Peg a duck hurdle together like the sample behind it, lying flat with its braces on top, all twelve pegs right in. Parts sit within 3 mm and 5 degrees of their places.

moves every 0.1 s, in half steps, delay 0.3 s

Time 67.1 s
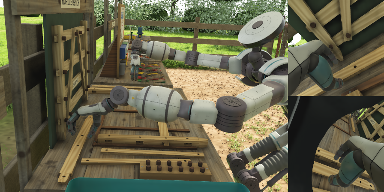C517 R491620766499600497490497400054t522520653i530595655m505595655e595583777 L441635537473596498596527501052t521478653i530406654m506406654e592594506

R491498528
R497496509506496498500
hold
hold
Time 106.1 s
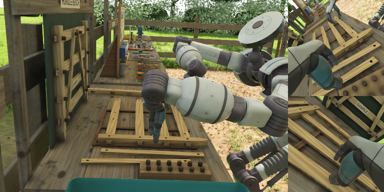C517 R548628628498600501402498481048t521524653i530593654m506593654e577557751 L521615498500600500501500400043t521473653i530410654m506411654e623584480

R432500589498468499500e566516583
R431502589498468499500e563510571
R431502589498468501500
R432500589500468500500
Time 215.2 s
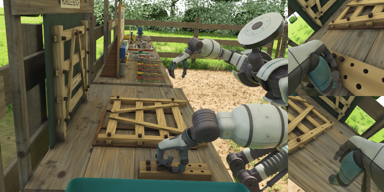C517 R569609741500600501402500481052t521522653i530594655m505594655e686582810 L534642476498600501584502446004t524460633i527427635m509445586e667582465

L500444500
L499438504
L499438525
L498444551
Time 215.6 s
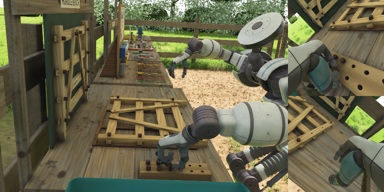C517 R569609741500600501402500481052t521522653i530594655m505594655e686582810 L534636476498600501584502446003t524460633i527427636m509445581e668581465

L499464580
L498486601
L498498611
L498502611
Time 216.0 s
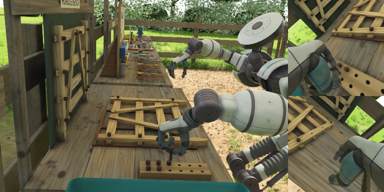C517 R569608741500600501402500481052t521522653i530594655m505594655e686582810 L534624483498600501584502447003t524460633i527427636m509445581e667581465

L499502609
L499500609
L498500611e470496503
L498500611
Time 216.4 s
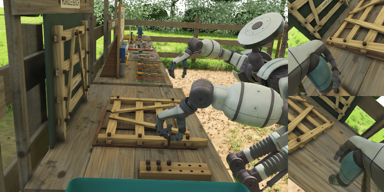C517 R569609741500600501402500481052t521522653i530594655m505594655e686582810 L534623507498600500585502447003t524460633i527427636m509445581e664582466

L497498618
L499500617
L499502609
L499502609e442506515
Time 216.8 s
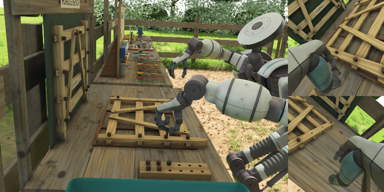C517 R569608741500600501402500481052t521522653i530594655m505594655e686582810 L534623530498600501584502446003t524460633i527427636m509445581e656582467

L498500611e440504516
L498498611501500502500e433506522
L498500611e430510525
L499500611e424510531
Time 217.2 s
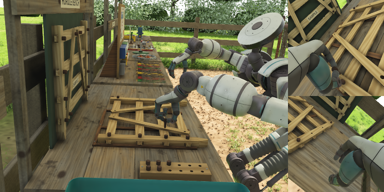C517 R569609741500600501402500481052t521522653i530594655m505594655e686583810 L534623554498600500585502447003t524460633i527427636m509445581e644584471

L499500609e418510539
L498500611e415510544
L498500611e414508548
L499500611e415508552
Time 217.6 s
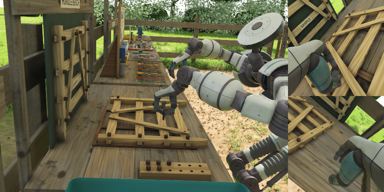C517 R569609741500600501402500481052t521522653i530594655m505594655e686583810 L533623578498600500585502447003t524460633i527427636m509445581e627586477

L499500611e415508559
L498500611e416506562
L497500609e418504568
L499500609e420504574
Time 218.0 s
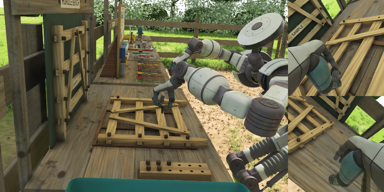C517 R569609741500600501402500481052t521522653i530594655m505594655e686583810 L533623601498600500585502447003t524460633i527427636m509445581e609588489

L499500611e423504577
L499500611e426504582
L498500611e430502587
L499500611e435500590
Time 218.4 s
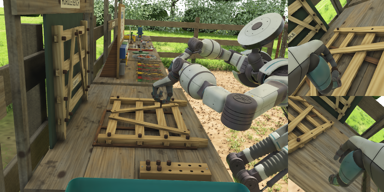C517 R569609741500600501402500481052t521522653i530594655m505594655e686583810 L533623625498600500585502447003t524460633i527427636m509445581e591589505

L499500611e439500595
L499500611502500501500e445500596
L497500609e450498598
L499500609e455496601
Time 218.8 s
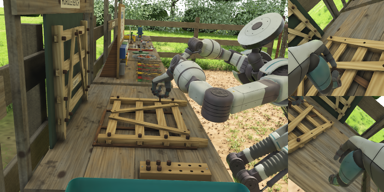C517 R569609741500600501402500481052t521522653i530594655m505594655e686583810 L533623649498600500585502447003t524460633i527427636m509445581e577589525

L499500611e460496604
L500502604e467498599
L499512580e478504575
L500524550
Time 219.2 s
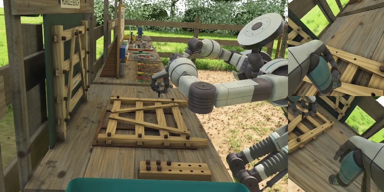C517 R569609741500600501402500481052t521522653i530594655m505594655e686583810 L532623672498600501585502447003t524460633i527427636m509445581e567588547

L500518521
L500508506
hold
hold
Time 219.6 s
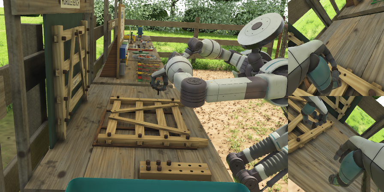C517 R569609741500600501402500481052t521522653i530594655m505594655e686583810 L532626688498600500585502447003t524460633i527427636m509445581e564589558

L499514498
L498526499
L498532501
L498526501
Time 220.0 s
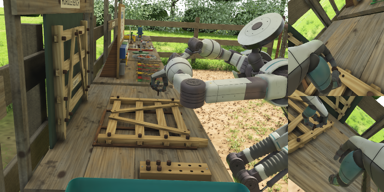C517 R569608741500600501402500481052t521522653i530594655m505594655e686583810 L532627688497600501585503447003t524460633i527427636m509445581e564590558

L500522500
L500518500
L500520500
L500524500e502506499
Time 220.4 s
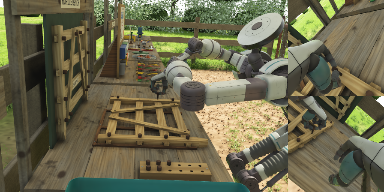C517 R569609741500600501402500481052t521522653i530594655m505594655e686583810 L532633688497600501585503447003t524460633i527427636m509445581e564594558

L500528500
L500526500
L502518499
L500506500
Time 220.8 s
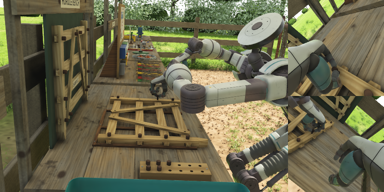C517 R569608741500600501402500481052t521522653i530594655m505594655e686582810 L532638688497600501585503447003t524460633i527427636m509445581e565596558

hold
hold
Lt500498499
Lt500499500i500501500
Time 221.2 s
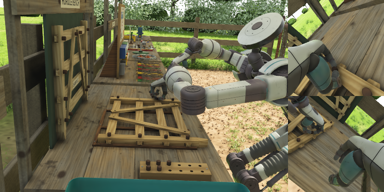C517 R569609741500600501402500481052t521522653i530594655m505594655e686583810 L532641688497600501585503447003t524460633i527427636m509445581e565597557

Lt500501500i500499500
L500498500
Lt500501500i500499500
Lt500501500i500499500
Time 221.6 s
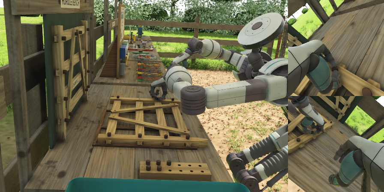C517 R569609741500600501402500481052t521522653i530594655m505594655e686583810 L532641688497600501585503447004t524460633i527427636m509445581e565597557

Lt500503500i499497500
Lt500506500i499493500m500500503
Lt500504500i499494499m500500507
Lt500501500m500501509
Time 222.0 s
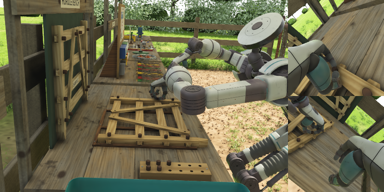C517 R569609741500600501402500481052t521522653i530594655m505594655e686583810 L532640688497600501585503447006t524462633i527425636m509445581e565597557

Lm500500507
Lm500500505
Lt500499500
hold
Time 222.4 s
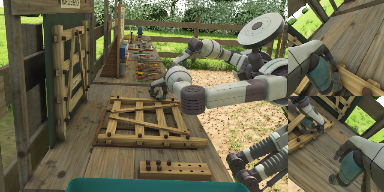C517 R569609741500600501402500481052t521522653i530594655m505594655e686583810 L532640688497600501585503447013t524465633i526419635m509446589e565597557

hold
L499470498
L501442489
L501444454e506466458
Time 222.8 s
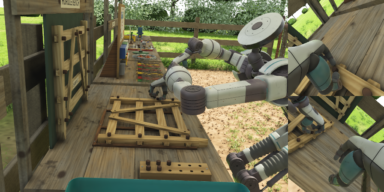C517 R569609741500600501402500481052t521522653i530594655m505594655e686583810 L532640688497600501585503447012t524464633i526419635m509446592e565597557

L502468414e520478421
L501486389e533492399
L501496385e542500394
L501502385e548502394
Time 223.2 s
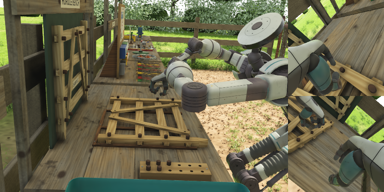C517 R569609742500600500402500481052t521522653i530594655m505594655e686583810 L532630679497600501585503447012t524464633i526419635m509446592e567592549

L502502387e553500397
L502502387e558500401
L501500385e563496404
L501500385e568496407
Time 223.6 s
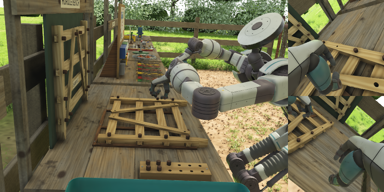C517 R569609741500600500402500481052t521522653i530594655m505594655e686583810 L532630654497600501584504447012t524464633i526419635m509446592e577592526

L501502385e573498414
L502500387e577494417
L502502387e581492420
L502502387e581490428
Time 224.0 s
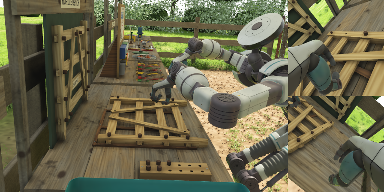C517 R569608741500600500402500481052t521522653i530594655m505594655e686583810 L533630630497600501584503447012t524464633i526419635m509446592e591592505

L499500385e586490431
L499500385e588490437
L501500385e587488443
L502502387e585488450
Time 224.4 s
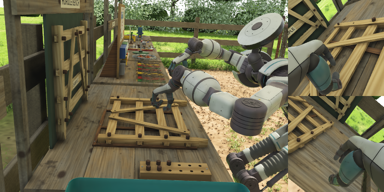C517 R569608741500600500402500481052t521522653i530594655m505594655e686583810 L533631605497600501584503446012t524464633i526419635m509446592e609590488

L502502387e586486454
L502502387
L501500385
L501500385498500499500
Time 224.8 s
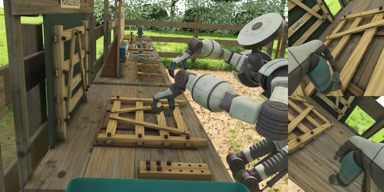C517 R569608741500600500402500481052t521522653i530594655m505594655e686583810 L533631584497600502584503447012t524464633i526419635m509446592e624588479

L502500387
L502502387
L501502385
L501500385
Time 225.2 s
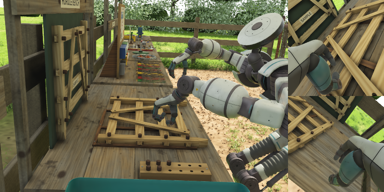C517 R569608741500600500402500481052t521522653i530594655m505594655e686583810 L533631557498600501584503446012t524464633i526419635m509446592e645586470

L502502387
L502502387
L502502387
L502500387
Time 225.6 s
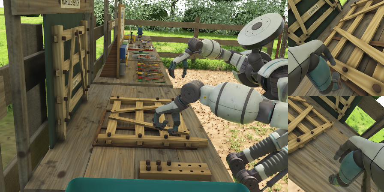C517 R569608741500600501402500481052t521522653i530594655m505594655e686583810 L534631532498600501584503446012t524464633i526419635m509446592e658584467

L502500387
L502502387
L501502389
L501500406
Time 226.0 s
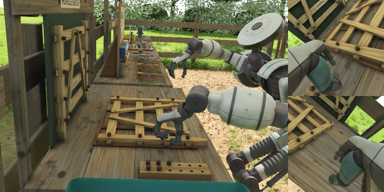C517 R569608741500600501402500481052t521522653i530594655m505594655e686583810 L534631508498600501584503446012t524464633i526419635m509446592e665582466

L500502431
L499500463
hold
L500500500
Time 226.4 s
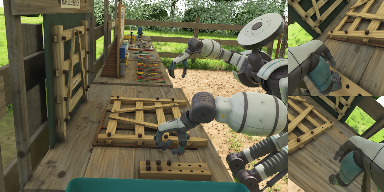C517 R569608741500600501402500481052t521522653i530594655m505594655e686583810 L534631488498600502584503446012t524464633i526419635m509446592e668582465

hold
L500502500
L500516500
L501530502
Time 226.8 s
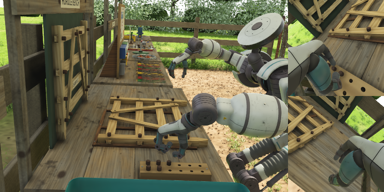C517 R569609741500600501402500481052t521522653i530594655m505594655e686583810 L534631486498600501584502446012t524464633i526419635m509446592e668582465

L501536502
L500534500
L500532500
L500526500
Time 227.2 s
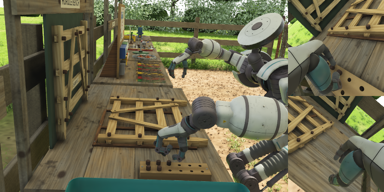C517 R569609741500600501402500481052t521522653i530594655m505594655e686583810 L534636486498600501584502446012t524464633i526419635m509446592e668582465

L500516500
hold
hold
Lt500499500i500501500
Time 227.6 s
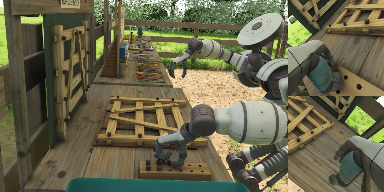C517 R569609741500600501402500481052t521522653i530594655m505594655e686583810 L534642486498600501584502446012t524464633i526419635m509446592e668583465

Lt500496500i501505500
hold
Li501505500
Lt500498500i500505500
Li500505500
Lt500502500i499500500
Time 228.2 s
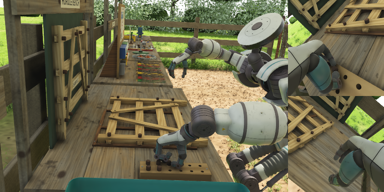C517 R569609741500600501402500481052t521522653i530594655m505594655e686583810 L534642486498600501584502446006t524461633i527423635m509446592e668583465

Lt500500499i500501499m500500499
Lt500498498i500502498m500500496
hold
Lt500497499i500503499m500500496
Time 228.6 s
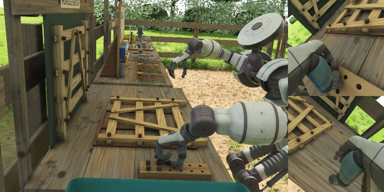C517 R569609741500600501402500481052t521522653i530594655m505594655e686583810 L534642486498600501584502446005t524461634i527426635m509446592e668583465

Lm500500496
Lm500500496
L500496500m500500496
L500480500t501497499i501503499m500500496
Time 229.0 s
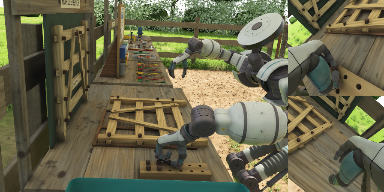C517 R569609741500600501402500481052t521522653i530594655m505594655e686583810 L534642486498600501584502446004t524460632i527427634m509446588e668583465

L500460500
L500444500
L499436504
L495436526i500503499m500499499
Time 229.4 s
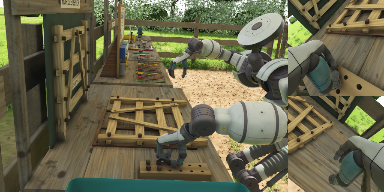C517 R569609741500600501402500481052t521522653i530594655m505594655e686583810 L534639486498600501584502447004t524460633i527427635m509446583e668582465

L491444555
L487466583
L484488601
L480500610
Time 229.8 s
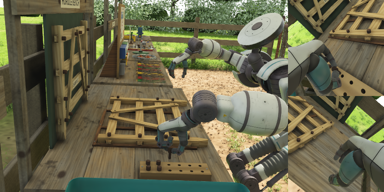C517 R569608741500600501402500481052t521522653i530594655m505594655e686583810 L533626490497600501584503447004t524460633i527427635m509445581e666582466

L481502612e456504507
L481500612e455508509
L482498610e451510510
L482504610
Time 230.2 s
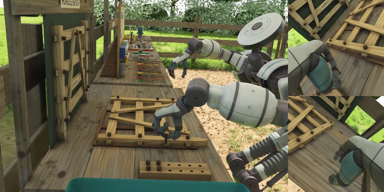C517 R569609741500600501402500481052t521522653i530594655m505594655e686583810 L530623511498600500585502447004t524460633i527427635m509445581e659583467

L480500610
L481498612
L483500611
L482502610e429510527
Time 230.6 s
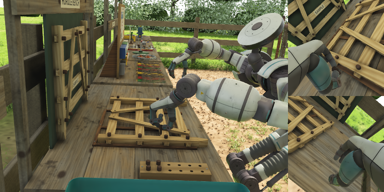C517 R569609741500600501402500481052t521522653i530594655m505594655e686583810 L526623535498600500585502447004t524460633i527427635m509445581e647586470

L482500610e429510529
L481498612e425510535
L483502611e422512540
L482502610e421512544
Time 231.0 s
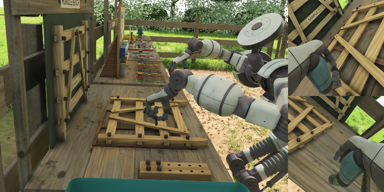C517 R569608741500600501402500481052t521522653i530594655m505594655e686583810 L522623559498600500585502447004t524460633i527427635m509445581e631589475

L480500610502500501500e422510548
L480498610
L483500611
L483500611
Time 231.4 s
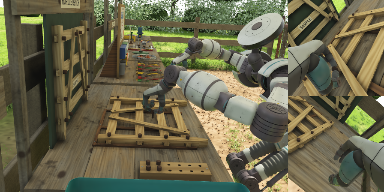C517 R569609741500600501402500481052t521522653i530594655m505594655e686583810 L519623583498600500585502447004t524460633i527427635m509445581e614591485

L482500610e424504568
L482500610e425496572
L483498611
L483500611
